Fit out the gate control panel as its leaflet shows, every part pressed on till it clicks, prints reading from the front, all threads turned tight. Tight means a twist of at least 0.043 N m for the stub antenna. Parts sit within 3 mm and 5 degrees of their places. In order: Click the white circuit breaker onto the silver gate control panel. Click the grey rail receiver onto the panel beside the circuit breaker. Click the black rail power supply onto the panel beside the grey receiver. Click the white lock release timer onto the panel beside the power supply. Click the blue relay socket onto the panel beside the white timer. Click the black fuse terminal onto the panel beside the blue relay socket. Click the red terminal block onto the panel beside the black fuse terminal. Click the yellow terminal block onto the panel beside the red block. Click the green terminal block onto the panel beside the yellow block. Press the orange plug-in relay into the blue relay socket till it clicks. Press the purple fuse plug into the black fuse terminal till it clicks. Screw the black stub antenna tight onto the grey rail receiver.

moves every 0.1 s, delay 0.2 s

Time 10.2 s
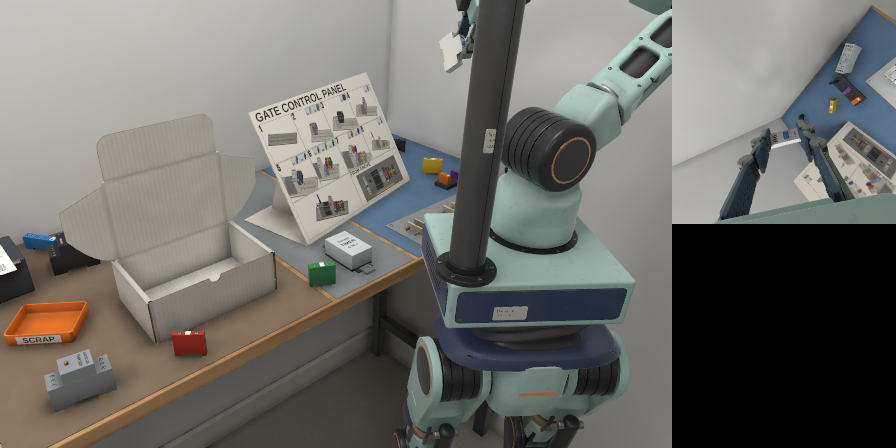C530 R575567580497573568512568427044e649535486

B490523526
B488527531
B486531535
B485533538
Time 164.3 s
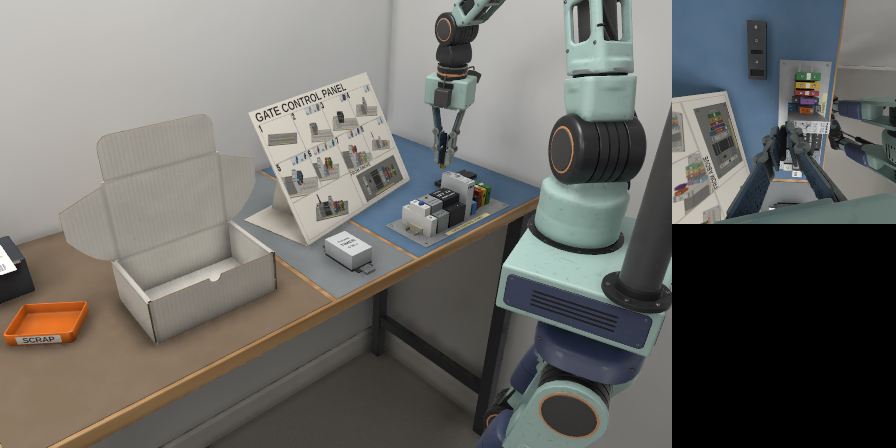C530 R560623538500600501591500458012e595496480

R480507467499477501500
R488509479499485501500
R493510490499493500500
R498507497
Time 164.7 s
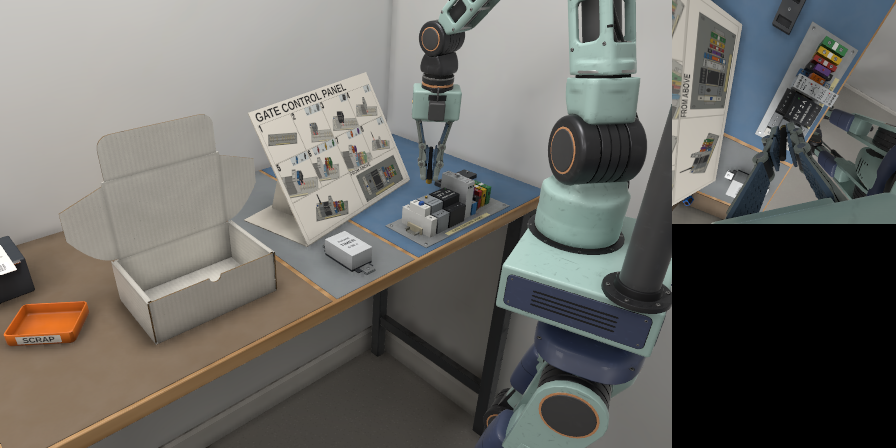C530 R552625523500600500600500493012e594495475

R500504500
hold
hold
hold
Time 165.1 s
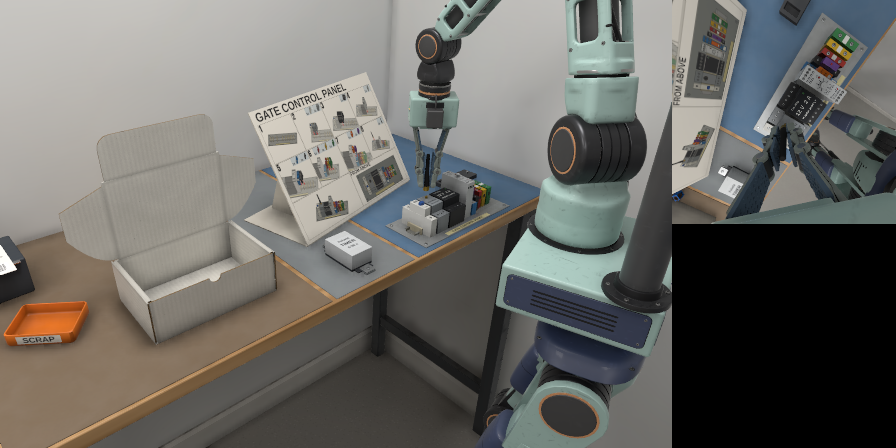C530 R551627523500600499600500494012e593495477

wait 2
R500501500
R501502500
R501504500501500500500
R501505500
R500505499
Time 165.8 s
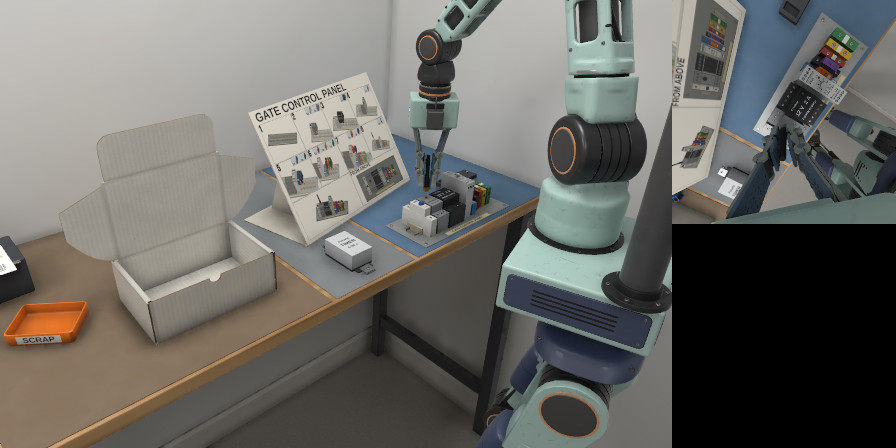C530 R551628523500600500600500494012e593495477

R500505500
R500506500
R500506500
R500506500
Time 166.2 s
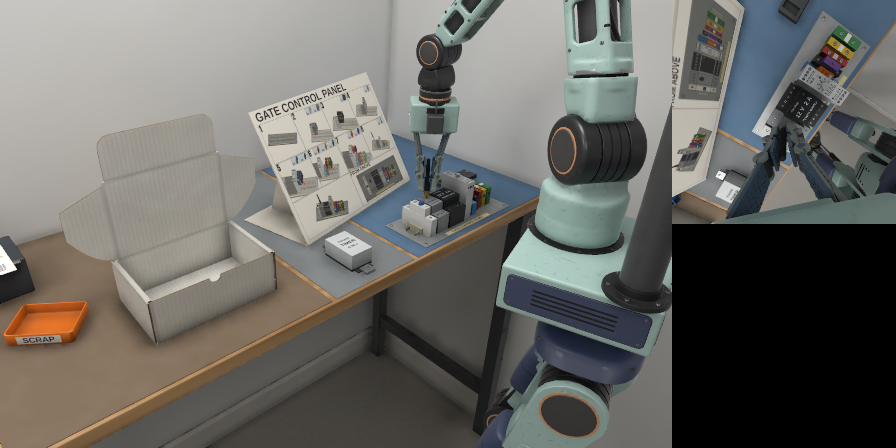C530 R552630523500600500600500494012e592496479

R500505500
R500500500
hold
hold
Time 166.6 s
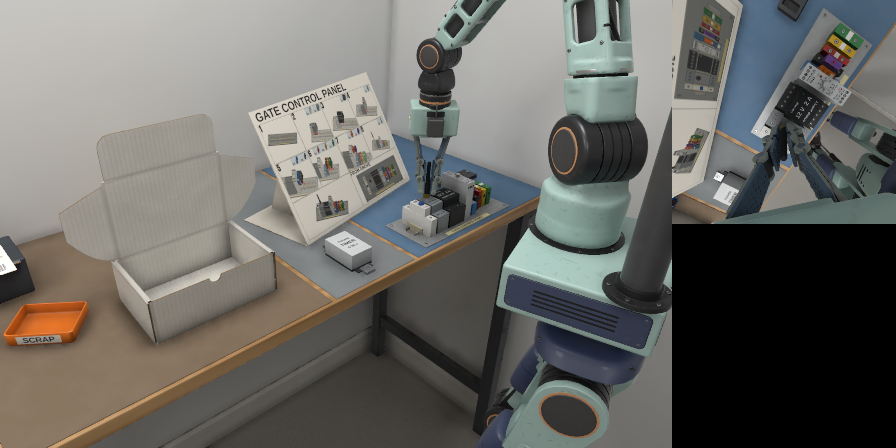C530 R552631522500600500600500494012e592496479

hold
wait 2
R499500501500521500500
R499500501500543501500
R499501501500552501500
